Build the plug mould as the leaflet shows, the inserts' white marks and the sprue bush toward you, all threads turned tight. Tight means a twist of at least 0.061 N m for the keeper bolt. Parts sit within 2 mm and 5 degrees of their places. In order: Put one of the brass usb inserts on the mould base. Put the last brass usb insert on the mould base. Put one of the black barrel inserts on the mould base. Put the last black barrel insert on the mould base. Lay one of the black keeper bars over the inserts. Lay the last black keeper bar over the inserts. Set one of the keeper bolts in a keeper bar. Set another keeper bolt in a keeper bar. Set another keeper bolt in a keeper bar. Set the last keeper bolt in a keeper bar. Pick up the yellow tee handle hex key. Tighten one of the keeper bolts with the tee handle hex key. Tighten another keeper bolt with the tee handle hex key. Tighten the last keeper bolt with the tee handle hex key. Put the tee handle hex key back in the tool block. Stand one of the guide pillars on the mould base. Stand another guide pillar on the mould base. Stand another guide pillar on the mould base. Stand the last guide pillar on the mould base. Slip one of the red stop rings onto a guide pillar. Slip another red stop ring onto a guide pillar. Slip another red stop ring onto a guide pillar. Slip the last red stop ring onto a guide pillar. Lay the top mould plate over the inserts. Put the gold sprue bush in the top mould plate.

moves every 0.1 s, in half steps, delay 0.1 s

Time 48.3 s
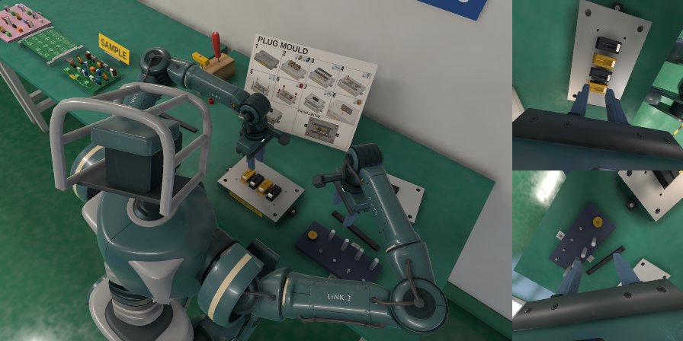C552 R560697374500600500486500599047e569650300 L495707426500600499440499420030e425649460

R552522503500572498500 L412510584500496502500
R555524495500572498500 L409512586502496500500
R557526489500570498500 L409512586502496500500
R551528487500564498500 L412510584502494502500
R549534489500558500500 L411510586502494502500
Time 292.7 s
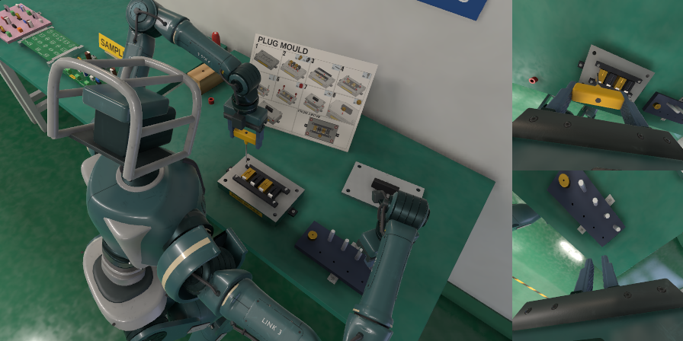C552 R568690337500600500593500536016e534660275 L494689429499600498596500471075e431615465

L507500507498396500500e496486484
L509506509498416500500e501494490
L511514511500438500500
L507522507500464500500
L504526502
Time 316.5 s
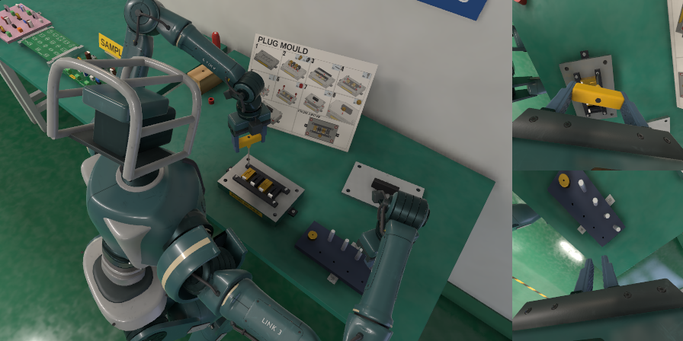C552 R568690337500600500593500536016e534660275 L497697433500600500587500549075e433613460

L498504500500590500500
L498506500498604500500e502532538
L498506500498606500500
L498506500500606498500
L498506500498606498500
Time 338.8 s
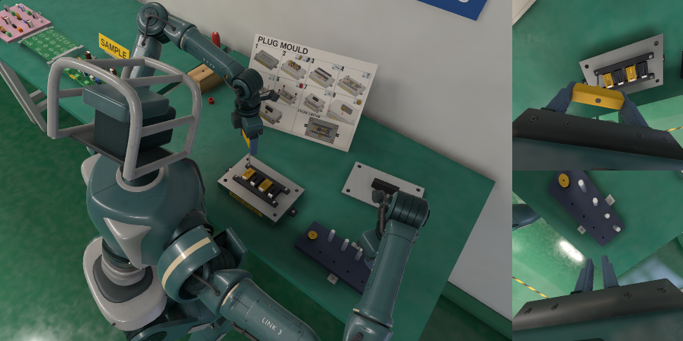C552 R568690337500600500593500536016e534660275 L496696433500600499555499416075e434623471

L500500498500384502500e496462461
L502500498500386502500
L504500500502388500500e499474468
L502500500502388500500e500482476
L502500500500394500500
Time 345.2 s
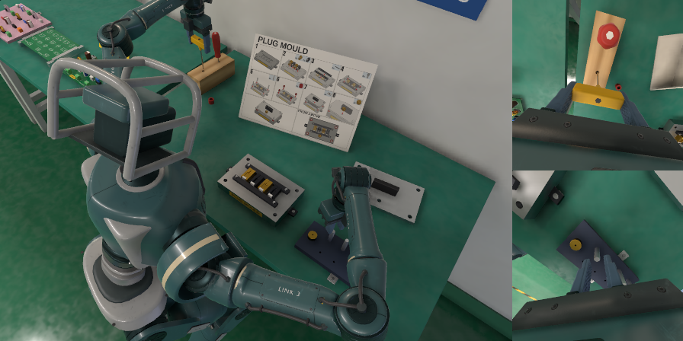C552 R555712370500600500593500536024e546655296 L448690543500600500575500433075e396651491

L500504500
L500506500498500500500
L500506500
L500508500
L500510500
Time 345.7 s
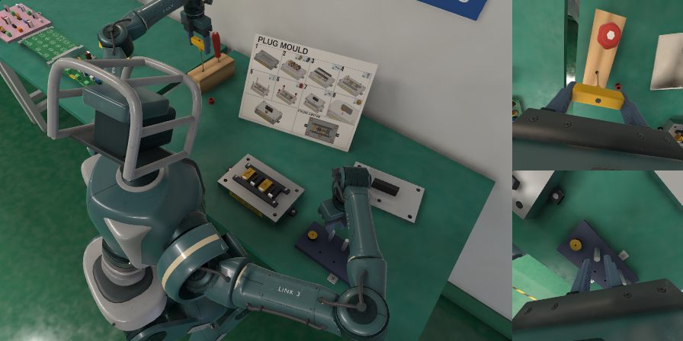C552 R555712370500600500593500536024e546655296 L448692543500600498575499433075e397651491

L500512500
L500510500
L500510500
L500508500
hold
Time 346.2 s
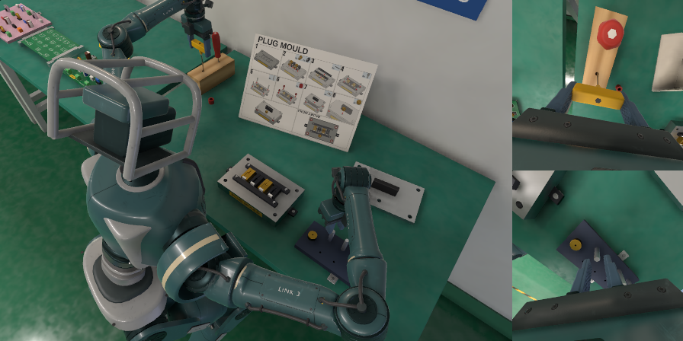C552 R555712370500600500593500536024e546655296 L448695543500600498575499433075e396652491

hold
L500520500
L500538500
L500558502
L500578502
L498590504
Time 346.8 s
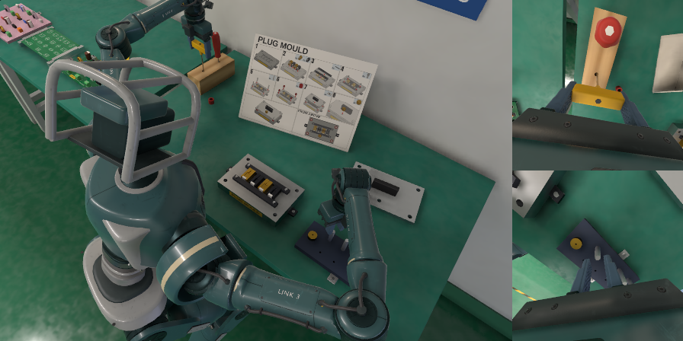C552 R555712370500600500593500536024e546655296 L448700543500600500575500433076e395655492

L498566504496498500514
L500510496
L500498498500500500500
hold
hold
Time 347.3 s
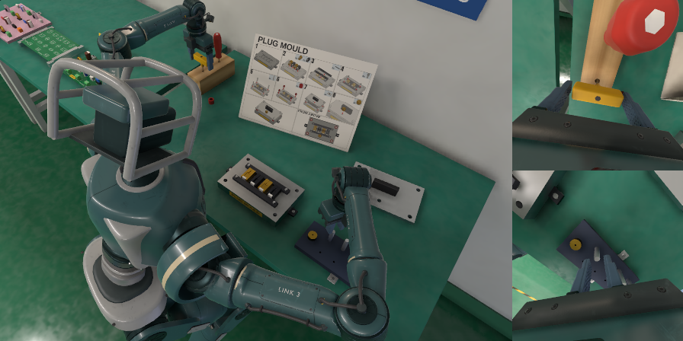C552 R555712370500600500593500536024e546655296 L447708543500600498575499434090e394657492

hold
hold
hold
R500520498 L500480500
R498538498 L500456496
R498542498 L502436480
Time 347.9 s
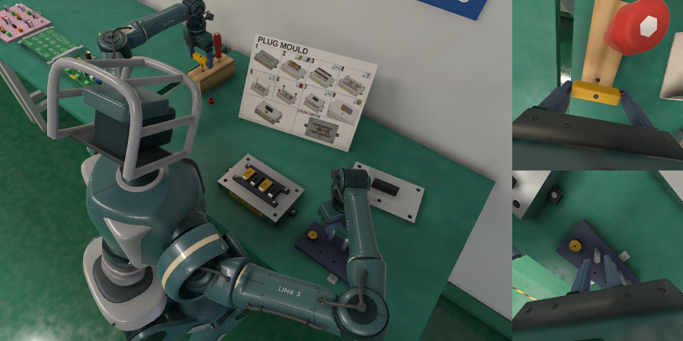C552 R555716370500600500593500536024e546657296 L448703543500600498575499434090e394656492

R500536498500500498476 L504432458
R500522500 L507452422
L510476394502500500500
L511488387
L511492387500500500500
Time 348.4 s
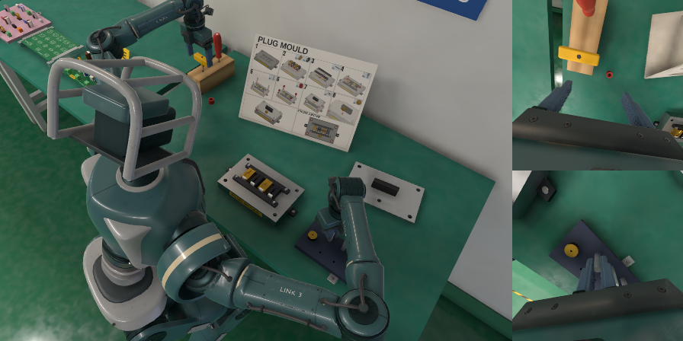C552 R555721370501600500593500536011e547659296 L450692521500600500575500434090e385656490

L512492401
L510494419
L508498440498500500500
L504500462
L502498482
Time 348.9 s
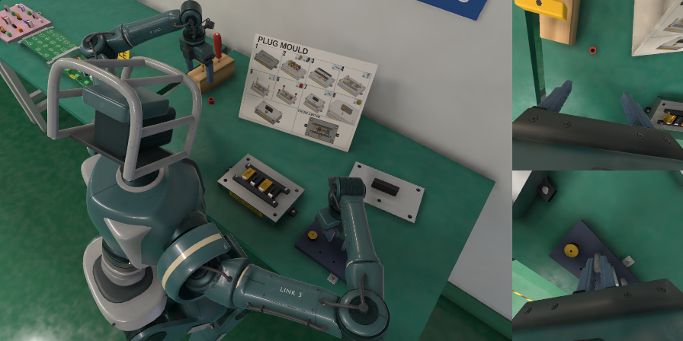C552 R555721370501600500593500536011e547659296 L453690501500600500575500434090e383658489

L501500494
hold
hold
R500476500
R498450504e494476497 L500500500
R489424515
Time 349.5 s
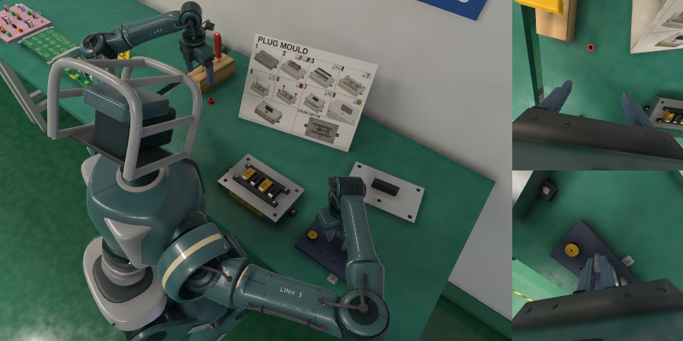C552 R555717370501600500593499536011e546656296 L453690501500600500575500434090e383658489

R475408532
R454424560500496500500
R436456580500492500500e508456579
R425484593500490500500e507460593
R420500597500490502500e504470603
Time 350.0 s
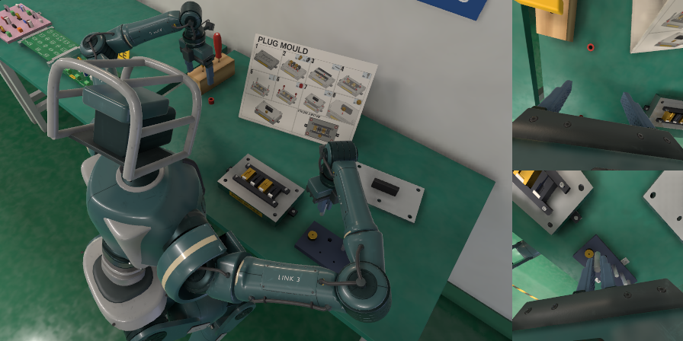C552 R543700385501600500592499540011e547645313 L453690501500600500575500434090e383657489

R420508597500488502500e500480606
R423510595502488500500e492484608
R423510595502488500500e484488609
R422508597502488500500e475494610
R422510597502488500500e467498611
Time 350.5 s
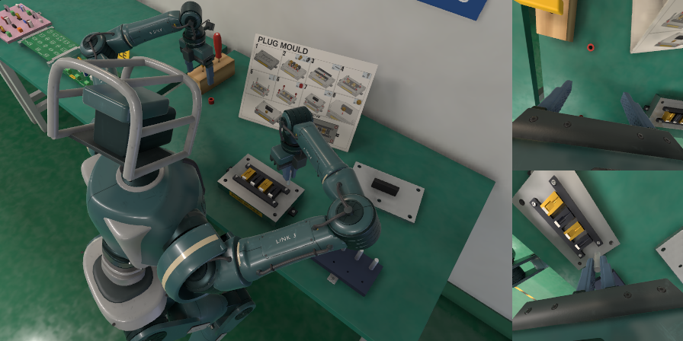C552 R520702411500600499587500550011e543641344 L453690500500600500575500434090e383658489

R423510595502488500500e458500606
R425508593502490500500
R429510588502492500500
R445524569502494500500
R463538547502496500500
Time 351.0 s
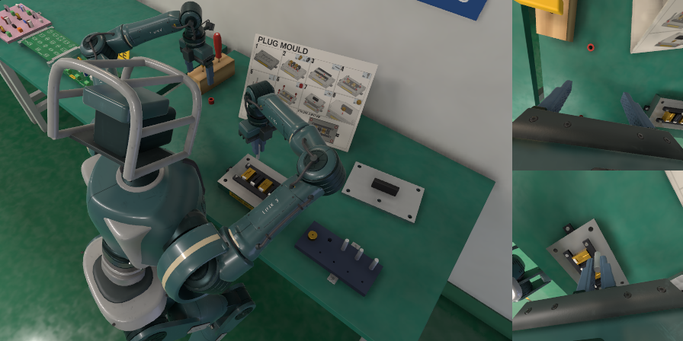C552 R499705436500600499582500558011e530643370 L453690501500600500575500434090e383658489

R482540524
R495534510
R502520502
hold
hold
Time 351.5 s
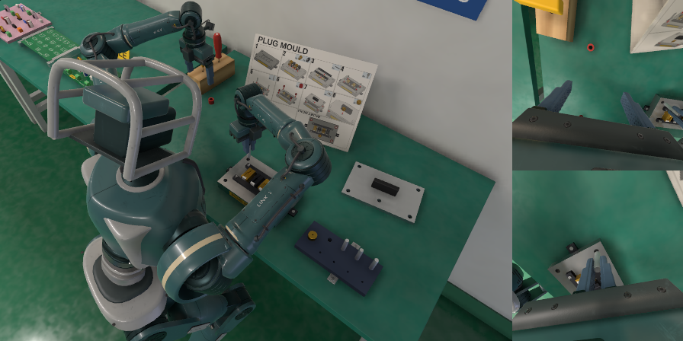C552 R496713441500600500581500559011e529647374 L453690501500600500575500434090e383658489

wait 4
R498502498
R498506498
R498510498498500498500
R498512500
R498510500
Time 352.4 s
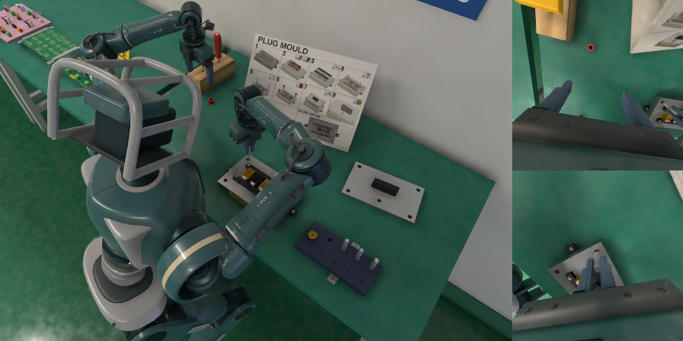C552 R495714440501600499581500559011e529647375 L453690501500600500575500434090e383658489

R500510500
R500510500
R500510500
R500510500
R500510500
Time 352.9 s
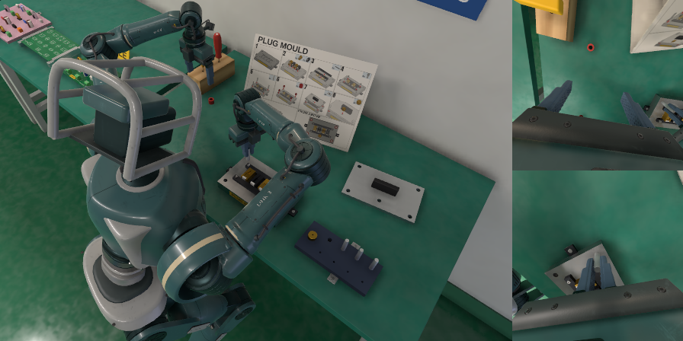C552 R495717440501600499581499559011e529649375 L453690501500600500575500434090e383658489

R500510500
hold
R500504500
hold
hold
R500502500500500500510
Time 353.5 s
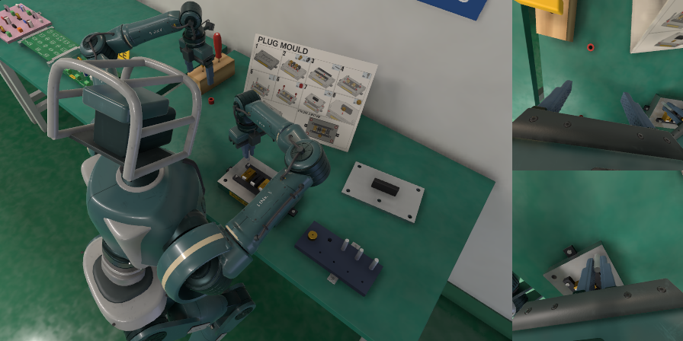C552 R495718440501600499581499558011e529649376 L453690500500600500575500434090e383658489

R500500500500500500509
hold
hold
R500498500
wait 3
R500478500
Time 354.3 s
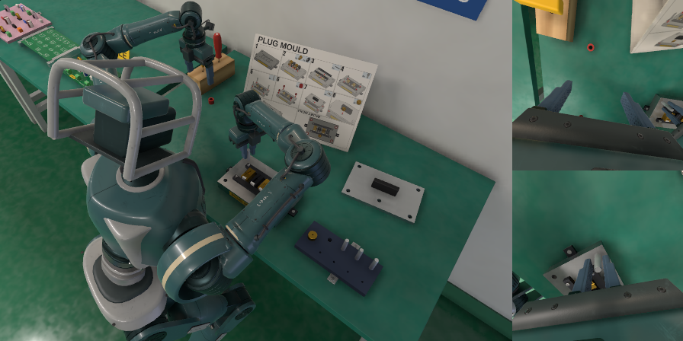C552 R495718440501600499581499559020e529649376 L453690501500600500575500434090e383658489

R500450498
R507422491
R520408480500500500504
R543424452e526460440
R565454426e544472416
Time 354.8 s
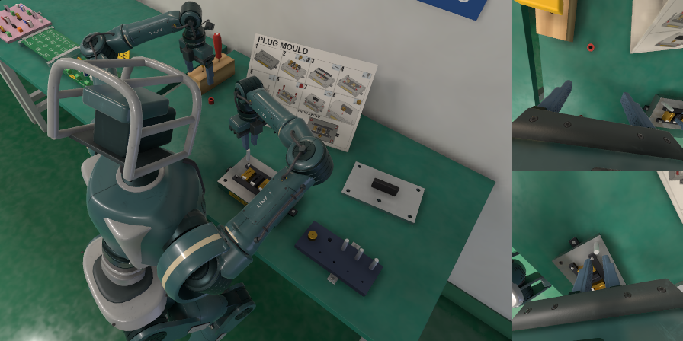C552 R498701437501600500581499559020e531640367 L453690501500600500575499434090e383658489

R577482411e554490403
R579502407498500502500e552504398
R581510405
R582510403
R579510405
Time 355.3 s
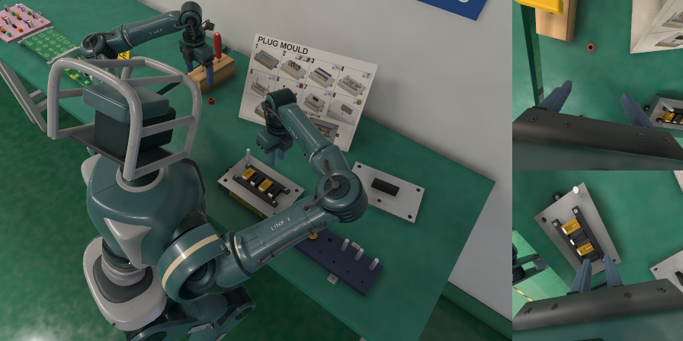C552 R520698412501600500581500559024e545641338 L453690501500600499575499434090e383658489

R579510407
R581510407e512526395
R581510405e502524396
R579508407500500500500e495528401
R579508407e491532409
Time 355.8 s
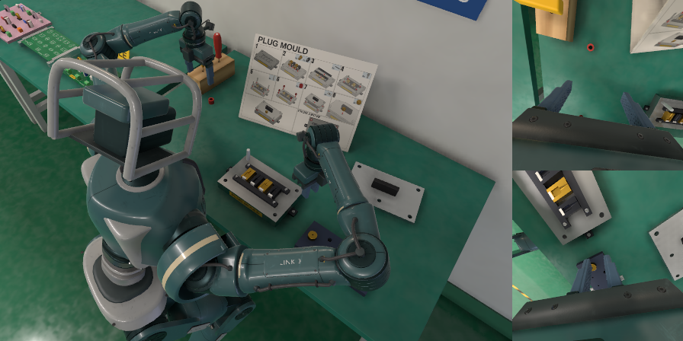C552 R543700386501600500581499559024e548649309 L453690501500600499575499434090e383658489

R579510411e486532418
R572512417498500500500e484530434
R556524435e487528449
R538538455e491524467
R518542478
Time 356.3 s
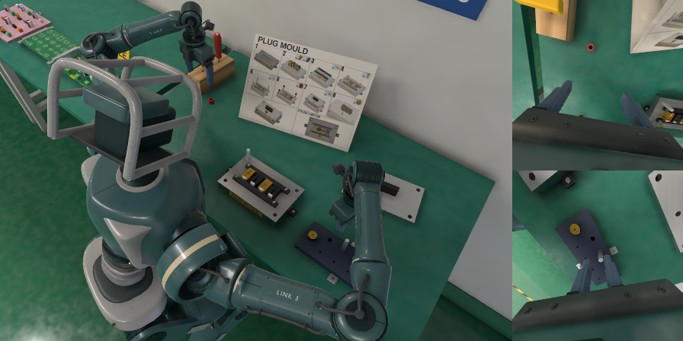C552 R561705365500600500581500559024e544657292 L453690500500600500575500434090e383658489

R507534493
R502518500
hold
hold
hold
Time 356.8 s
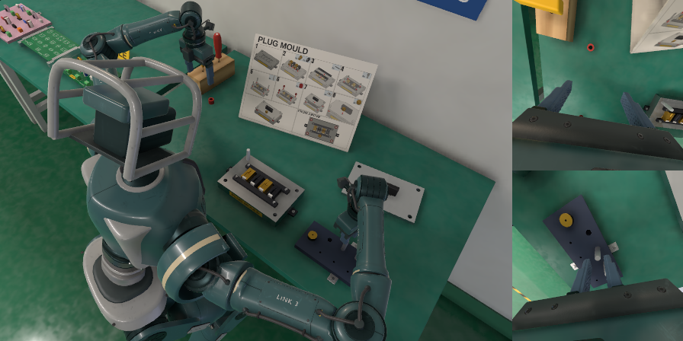C552 R563711363501600500581500559024e544659291 L453690501500600500575500434090e383658489

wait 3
R500514500500498502500
R500528500502498502500
R500534500
R500534498
R500530500
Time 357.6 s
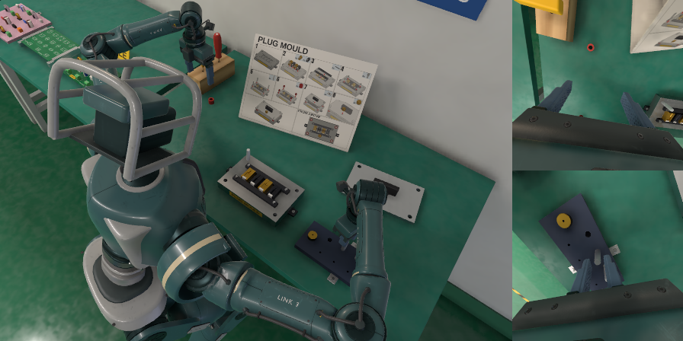C552 R563717363500600500580500559024e545661291 L453690501500600500575500434090e383658489

R500522500
R498512500
hold
hold
R500500500500500500476
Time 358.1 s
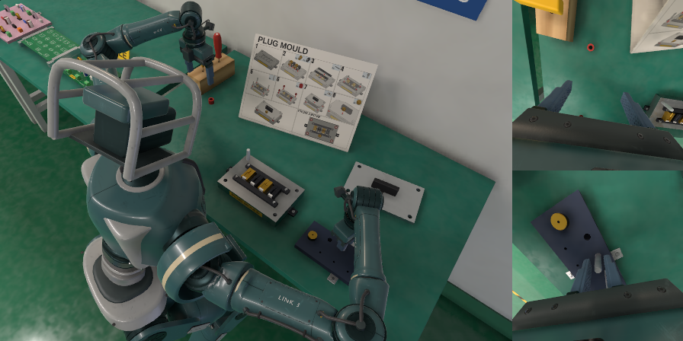C552 R563721363500600500581500559024e545662290 L453690501500600500575500434090e383658489

hold
hold
hold
hold
hold
R500478500
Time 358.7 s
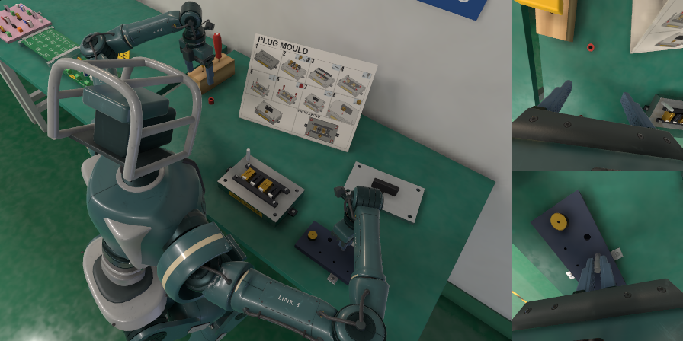C552 R563721363500600500581500559011e545662290 L453690501500600500575500434090e383658489

R498452502
R487424511e497470506
R472408521e498458516
R444424539
R418450554
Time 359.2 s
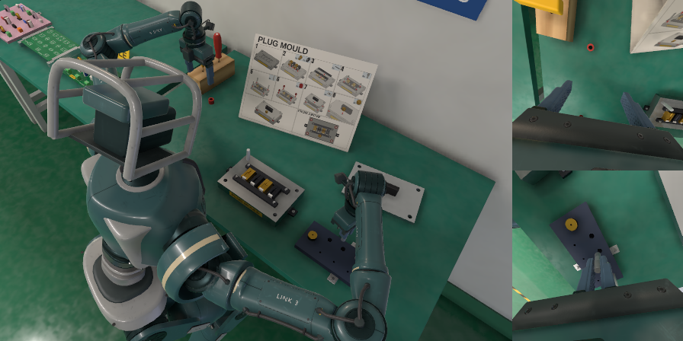C552 R558704367500600501581500559011e545654294 L453690501500600500575500434090e383658489

R404478563
R399498567e512468567
R399506567e509466573
R397508568e506466583
R395510568e501468593
